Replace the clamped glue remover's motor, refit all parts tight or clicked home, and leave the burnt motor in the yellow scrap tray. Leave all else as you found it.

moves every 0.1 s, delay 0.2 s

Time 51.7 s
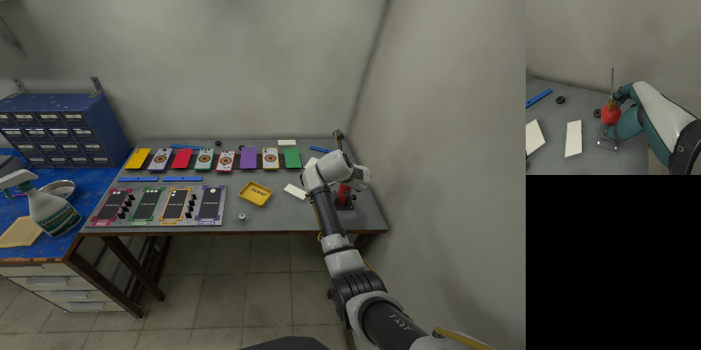C544 R575639391507584554599501486043t515517625i524576625m506575625r490541563l478539557e546624292 E487542

R498497499500517500500t501505499i500499500m500498499
Rt502516496i499495498m500493497r499500497l500500498
R500498498500495500500t503525493i499491497m500489495
R501498497500484500500t503525493i499490498m499488496l501500497
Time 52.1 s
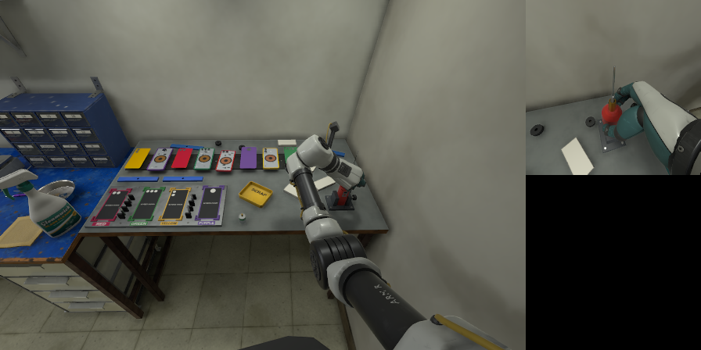C544 R575639391529584546584500446037t514520625i524571625m506573626r491541566l479539560e538612304 E487542

R502498497500471500500t502525493i499489498m499487496r500500497l501501497
R504498497500461500500
R505498498500453500500r500500497l500500498
R505498499501449500500r500501497l500500498
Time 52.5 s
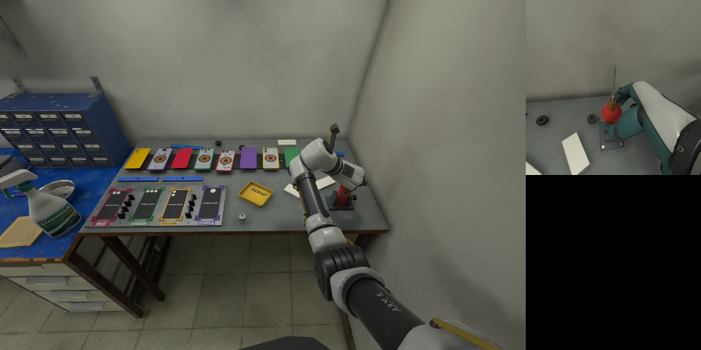C544 R575639391519584551594500465033t516522624i524570625m506571625r490540562l479539556e541619298 E487542

R504498499501449500500t500525493i499491498m500490497l500500498
R503497500501450500500t500523494i499493498m500491497r500501497l500501498
R503497501500453500500t499520495i499494499m500492498l500501498
R502497501500457500500t499519495m500493498r500501498
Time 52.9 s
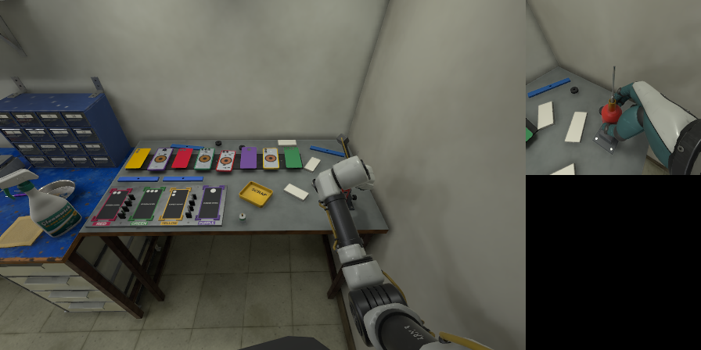C544 R575639392482584551595501532033t516521624i524569625m506570625r490541559l479540554e561627283 E487542

R502498501501460500500l500501499
R501498501501463500500t499518496r500501499l500501499
R501498501500470500500
R501498501500480500500t499520495m500491497
